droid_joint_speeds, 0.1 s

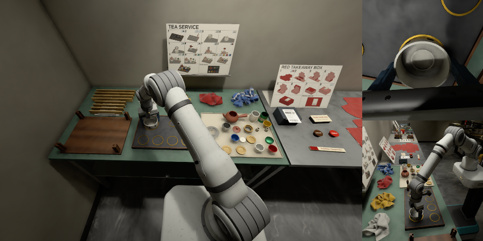R joints -34 61 75 0 45 15, 601 366 54, -1 0 -100, -33 94 0, 93. Torso joints 581. Base. Camera 0 152 806, 63 1 -78, 2 -100 0

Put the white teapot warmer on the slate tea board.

[0.00, 0.00, 0.00, 0.00, 0.00, 0.00, 0.05, 0.000, 0.000, 0.000, 0.00]
